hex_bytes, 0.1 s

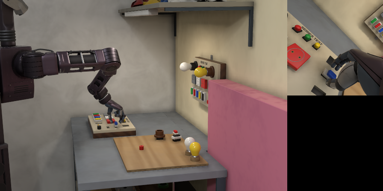R -145 496 1982, -1 100 0, 98 1 21, 29, tips 13 19 104, 20 60 105, 5 61 106, -9 34 53, -18 33 49. Base. Camera 564, 0 18 98, 100 2 0

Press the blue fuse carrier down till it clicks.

8088067F3800800800A07800800800800800800800800800800800800800800800800800800
